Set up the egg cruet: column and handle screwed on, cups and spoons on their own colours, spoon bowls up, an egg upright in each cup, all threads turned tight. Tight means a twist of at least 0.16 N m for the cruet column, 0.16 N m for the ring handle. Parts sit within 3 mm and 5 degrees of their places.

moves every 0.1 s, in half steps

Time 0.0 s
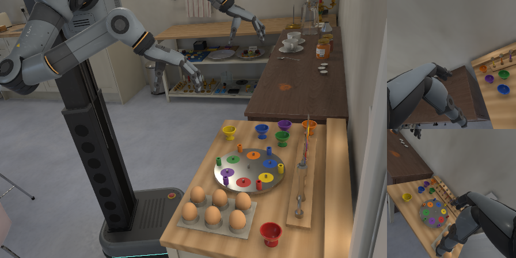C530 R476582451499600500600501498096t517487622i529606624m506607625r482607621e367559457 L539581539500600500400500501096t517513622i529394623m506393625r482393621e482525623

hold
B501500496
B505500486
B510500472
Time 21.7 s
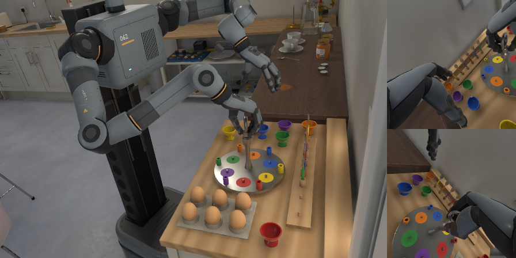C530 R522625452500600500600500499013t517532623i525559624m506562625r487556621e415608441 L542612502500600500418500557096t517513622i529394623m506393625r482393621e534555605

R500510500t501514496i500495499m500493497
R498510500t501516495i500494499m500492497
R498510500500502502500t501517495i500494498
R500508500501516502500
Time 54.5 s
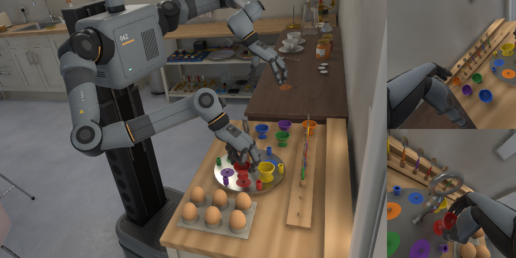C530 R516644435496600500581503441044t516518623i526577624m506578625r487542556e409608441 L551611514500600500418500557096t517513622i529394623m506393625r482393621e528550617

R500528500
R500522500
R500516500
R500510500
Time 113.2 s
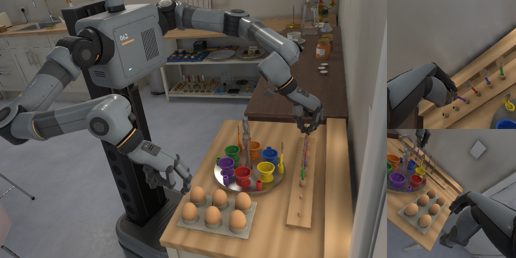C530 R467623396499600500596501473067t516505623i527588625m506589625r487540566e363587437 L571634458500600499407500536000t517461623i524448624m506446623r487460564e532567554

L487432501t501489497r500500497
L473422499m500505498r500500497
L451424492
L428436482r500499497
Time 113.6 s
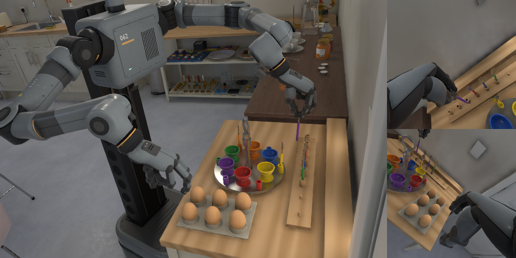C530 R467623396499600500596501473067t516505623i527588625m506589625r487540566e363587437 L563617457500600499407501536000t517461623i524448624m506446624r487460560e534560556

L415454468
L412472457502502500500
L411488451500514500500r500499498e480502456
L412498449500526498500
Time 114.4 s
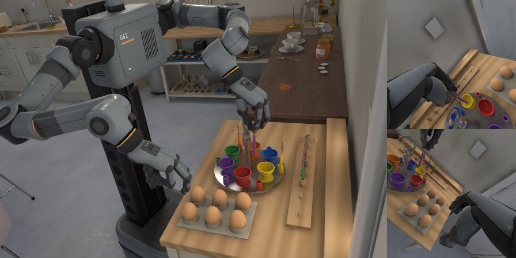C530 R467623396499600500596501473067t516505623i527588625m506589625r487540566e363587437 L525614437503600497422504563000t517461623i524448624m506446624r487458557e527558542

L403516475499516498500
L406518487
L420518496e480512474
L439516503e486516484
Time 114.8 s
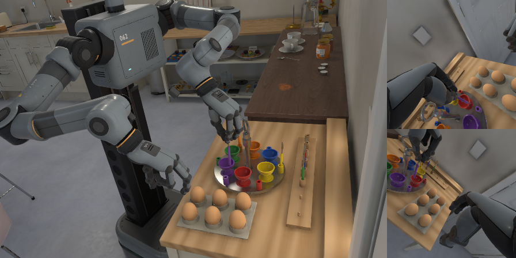C530 R466623396499600500596501473067t516505623i527588624m506589625r487540566e363587437 L507618435503600497425505566000t517461623i524448624m506446624r487458557e522560535

L468510504e492512492
L491504502e499498498
Le500500500
hold
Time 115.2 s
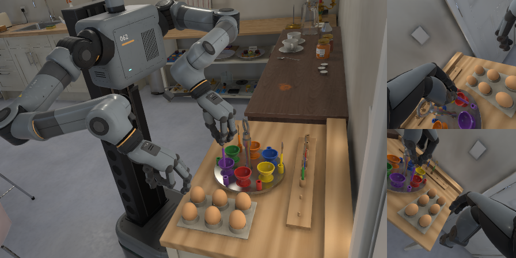C530 R467622396499600500596501473067t516505623i527588625m506589625r487540566e363588437 L504619435503600497425504566000t517461623i524448624m506446624r487458557e521561534

hold
L498514501501500496500
L494528500501500494500
L494536499
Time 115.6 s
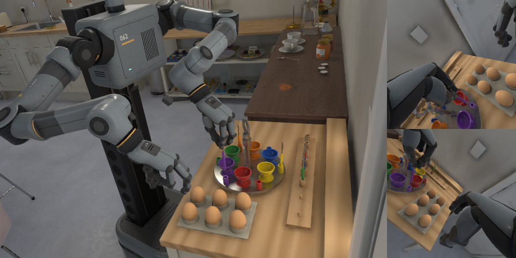C530 R467623396499600500596501473067t516505623i527588624m506589625r487540566e363587437 L504622435505600497425506566000t517461623i524448624m506446624r487458557e520562533

L498536500499500498500
L502532500
L500528500
L500522500
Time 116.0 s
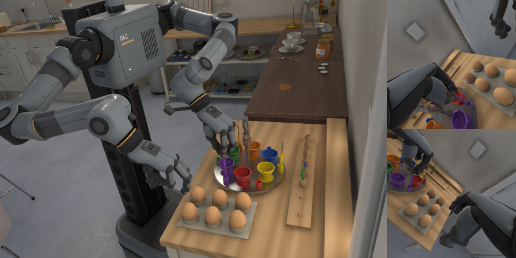C530 R467623396499600500596501473067t516505623i527588625m506589625r487540566e363587437 L503629435506600497425507566000t517461623i524448624m506446624r487458557e519565533

L500516502
L500508502
hold
L500500500
hold
L500502500
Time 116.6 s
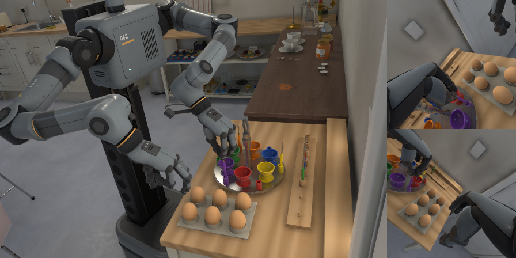C530 R467623396499600500596501473067t516505623i527588624m506589625r487540566e363587437 L503631435506600497425507566000t517461623i524448624m506446624r487458557e519566532

L500508500
L500516500
L500518500
L502514500t502492497i500506498m500503499r500499500
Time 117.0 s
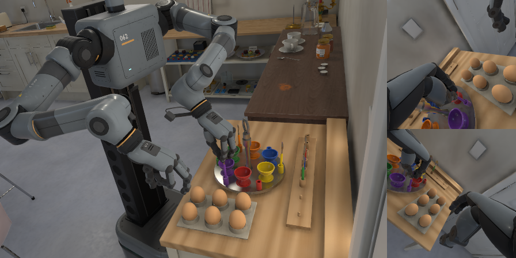C530 R467623396499600500596501473067t516505623i527588624m506589625r487540566e363587437 L503634435506600497425507566000t517461623i524448624m506446624r487458557e519567532

L502510500t501497499i500502499m500501499
L500506500t500501500i500499500m500499500r500501500
Lt500501500m500499500r500501500
Lt500502500i500498500m500498500
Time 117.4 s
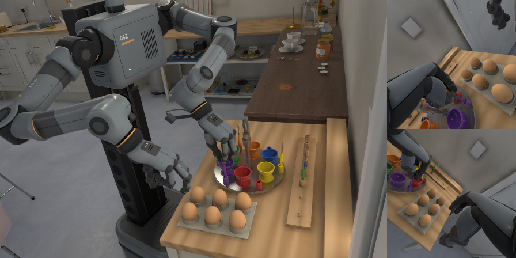C530 R467623396499600500596501473067t516505623i527588624m506589625r487540566e363587437 L503635435506600497425507566001t517463623i524447625m506445624r487458557e518568532

Lt500502500i500497500m500497500
Lt500506500i501491500m500494500r500500502
Lt500509500i501488500m500490500r500501505
Lr500501507
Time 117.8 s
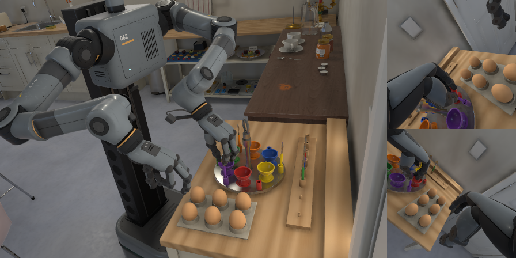C530 R467623396499600500596501473067t516505623i527588625m506589625r487540566e363587437 L503636435506600497425507566012t517468623i525439624m506439624r487459558e518568532

Lr500501506
Lr500500505
hold
Lr500500502
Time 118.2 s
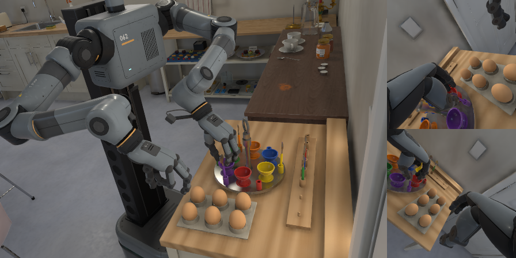C530 R467623396499600500596501473067t516505623i527588625m506589625r487540566e363587437 L503636435506600497425507566022t517473623i525434625m506434624r487460565e518568532

L500496502
L500474502r500500501
R503498503t500504500i500496500m500497500 L501450504
R522498510t500509500i499491500m500492500 L499434529e524474520
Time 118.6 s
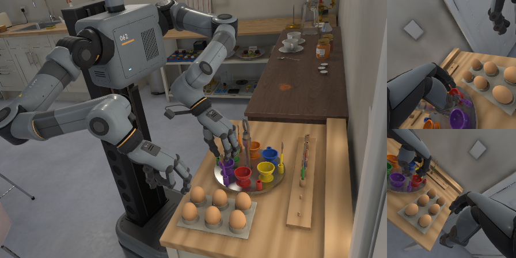C530 R467623396499600500596501473067t517505623i527588625m506588625r487540566e363587437 L503630435506600497425507566023t517473623i525434625m506434624r487460566e519565533

R545498520500502500500t500513500i499487500m500488500 L494432556
R571496530t500512500i499488500m500488500 L504444582
R587494539498502500500t500510500i499488500m500488500 L514462599501498502500
R597494541498504500500t500509500i500495500m500494500 L525480605503496503500
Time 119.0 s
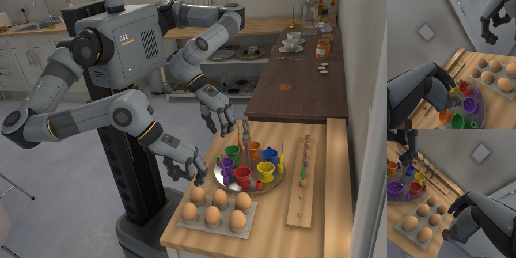C530 R480622402499600500596501472039t517519623i526573625m506575625r487540566e373590432 L504618451506600496425507566023t517473623i525434625m506434624r487459567e529559545

R599496542t500507500i500495500m500494500 L533492605503496503500
R599496542500502498500t500502500m500496500 L539500605503496503500e537496600
R597496541500502498500i500500501m500499500 L544506604503494503500
R598494544498504500500t501503499i500498499m500497499 L548508603501494502500
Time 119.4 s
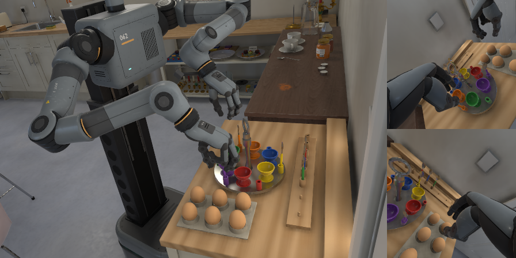C530 R499621410499600500595501470028t517524623i525569625m506569625r487540566e392593429 L510617470505600498423505564023t517473623i525434625m506434624r487459567e537557566

R598496544498504500500t500501500i500499500m500499500 L551512602501496504500
R597496541t500502499i500497499m500498499 L552512598503496505500
R597498541500502498500t500505499i500496499m500497499r500500498 L552510596503494503500
R597498541500504498500t500500501i500501500m500501500r500500501 L554510596501494502500
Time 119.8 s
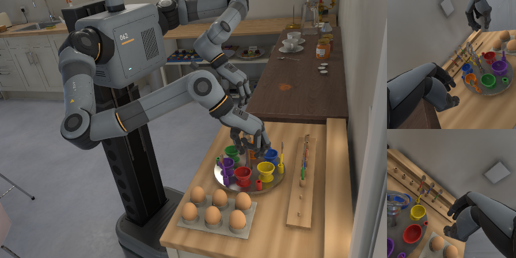C530 R523621420499600500595501468024t517526623i525566624m506567624r487540566e413595431 L522620495502600499420503561023t517473623i525434625m506434624r487459567e538553590

R597500541t500501500i500500501m500499500r500500501 L554510596501496502500
R599500542498502500500t500498501i500502501m500502501 L554510596501496502500
R597502541498504500500 L553510592501496504500
R597506541 L546512578
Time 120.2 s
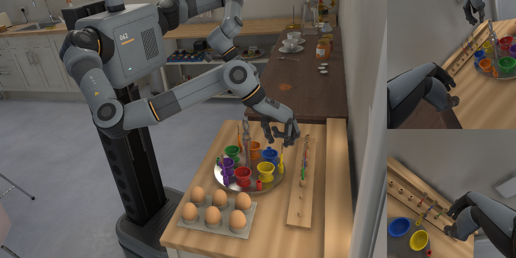C530 R544621429498600500594502466025t517526623i525567625m506568625r487540567e434592438 L534622515500600499419501558023t517473623i525434625m506434624r487459567e530547614

R592512538 L535512558
R575520529499502498500 L519508532
R553524518
R527518507500502498500
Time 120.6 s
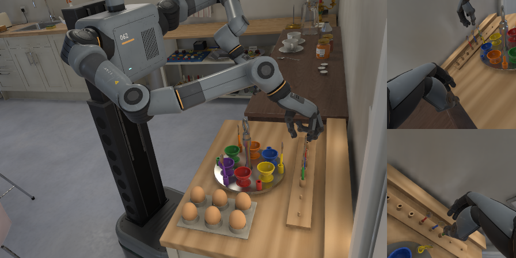C530 R560624436498600499594501465025t517526624i525567625m506568625r487540567e449588447 L538624524500600499419500558023t517473623i525434625m506434624r487459567e524544622

hold
R498500500
R498500500500500498500
hold
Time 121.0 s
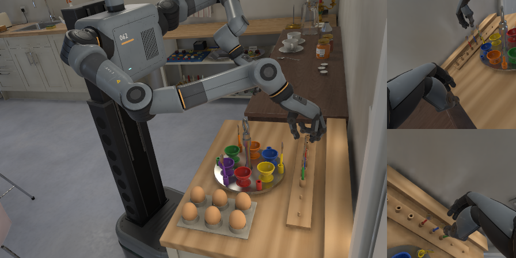C530 R562626436499600500593501464025t517526624i525567625m506568625r487540567e450588448 L538624523500600499419500558023t517473623i525434625m506434624r487459567e525544621

hold
R499512506
R498524510t500503500i500497500m500497500
R498536508t500505500i499495500m500495500
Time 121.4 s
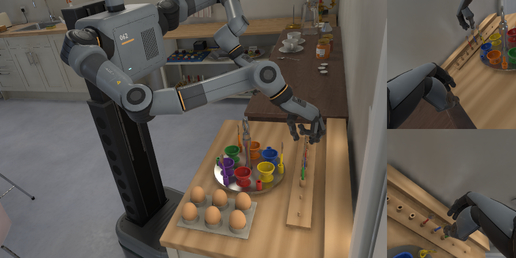C530 R562628437499600500593501464025t517526624i525567625m506568625r487540567e449589448 L538624523500600499419500558023t517473623i525434625m506434624r487459567e525544621

R500540502t500505500i499495500m500495500
R500536500t500505500i499494500m500495500
R500528500t500504500i499494500m500495500
Rt500504500i499494500m500495500
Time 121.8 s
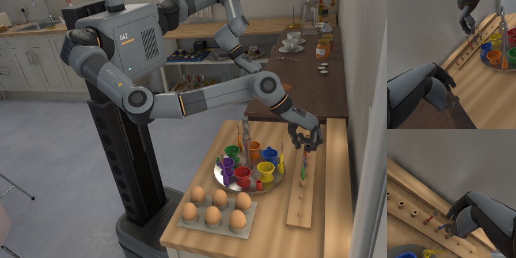C530 R562636438499600500593501464012t517532624i525560625m506561625r487540567e449592450 L538624523500600499418500558023t517473623i525434625m506434624r487459567e525544621

R500504500t500504500i499494500m500494500
Rt500504500i499494500m500494500
Rt500504500i500495500m500494500
Rt500505500m500495500
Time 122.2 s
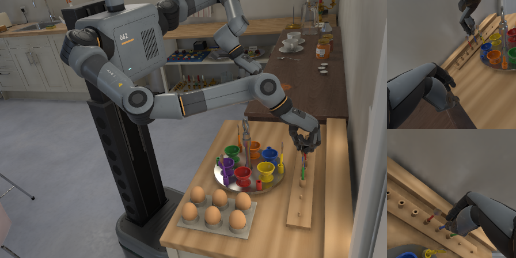C530 R562636438499600500593501464001t517536624i524553625m506555625r487540567e449592450 L538624523500600499418500558023t517473623i525434625m506434624r487459567e525544621

Rt500501499m500499499
R498500500t501506498i500496498m500497498r500500499
Rt501510496i499493497m500495497r500500497
Rt501513496i499493497m500493497
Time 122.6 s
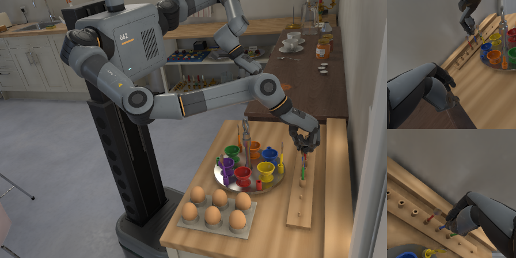C530 R562636437499600500593501464000t517538623i524552625m506553625r487540566e449592450 L538624523500600499418500558023t517473623i525434625m506434624r487459567e525544621

Rt501508497i500495498m500496498r500500497
R500494500r500500497
R500474500r500500497
R497450503r500500497e498486483
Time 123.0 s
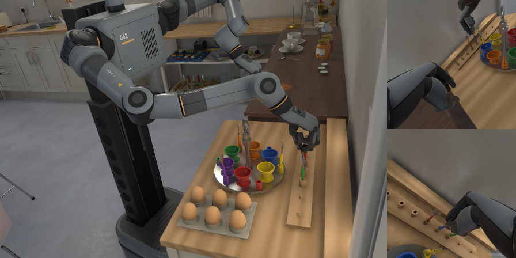C530 R562634437500600500593500464000t517538623i524551624m506553624r487540562e449591450 L538624523500600499418500558023t517473623i525434625m506434624r487459567e525544621

R490432516500500498500e491486477
R480428532i500496499r500500497
R464448561499500498500
R450476582499500498500t501510497i500495498m500495498r500501498
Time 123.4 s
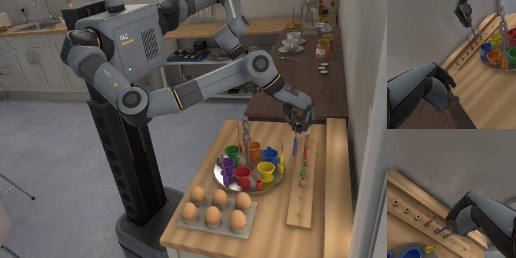C530 R557621444501600499593498464000t517538623i524552625m506553624r487540559e446591445 L538624523500600499419500558023t517473623i525434625m506434624r487459567e525544621

R443494593499500498500t501511496i499494497m500495497r500501498
R444498591499500498500t501512496i499493497
R451502578r500501499
R462502560500498500500r500502499
